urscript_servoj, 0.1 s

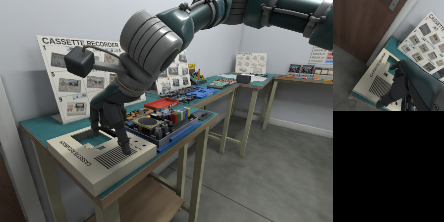R joints 110 8 -111 111 63 -71 107, 479 128 71, 1 3 -100, 100 8 2, 67, tips 15 -10 124, 15 100 125, 7 44 75, -10 40 67, -21 39 60. Torso joints 554. Base. Camera 180 279 253, 62 -70 -34, -74 -67 3
servoj([1.9286, 0.1474, -1.9407, 1.9337, 1.1031, -1.2438, 1.8595])
rq_move(76)
set_thumb([0.015, -0.010, 0.124])
set_index([0.015, 0.100, 0.125])
set_middle([0.007, 0.044, 0.075])
set_ring([-0.010, 0.040, 0.067])
set_little([-0.021, 0.039, 0.060])
set_torso([0.554])
set_base([0.000, 0.000, 0.0000])

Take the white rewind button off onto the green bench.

servoj([1.9720, 0.2238, -1.9213, 1.9822, 1.1391, -1.2458, 1.8149])
rq_move(121)
set_thumb([0.015, 0.002, 0.124])
set_index([0.015, 0.086, 0.125])
set_middle([0.006, 0.044, 0.075])
set_ring([-0.010, 0.040, 0.066])
set_base([0.000, 0.000, 0.0004])
